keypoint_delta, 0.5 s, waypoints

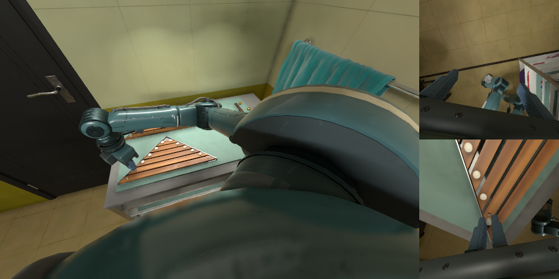R -286 446 268, 0 100 0, 86 0 -51, 11. L -486 265 -246, -1 100 0, 13 0 99, 110. Base. Head -51 48. Camera 503, 0 75 67, 100 0 0

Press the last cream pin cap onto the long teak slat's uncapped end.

R502512503510501494491501505 L500500500 B500500500
